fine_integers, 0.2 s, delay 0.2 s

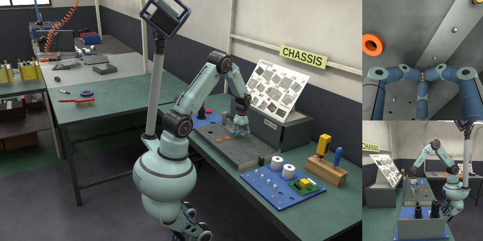R 450 106 37, 0 0 -100, 100 1 0, 7, tips 0 -11 132, 10 6 132, -11 6 132. Base. Camera -599 -1187 961, 40 80 -45, 90 -44 0
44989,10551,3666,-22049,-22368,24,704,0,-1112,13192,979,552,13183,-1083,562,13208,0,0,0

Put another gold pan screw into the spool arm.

44975,10558,3309,-22046,-22369,26,326,0,-932,13094,820,497,13056,-915,473,13136,-10,4,0
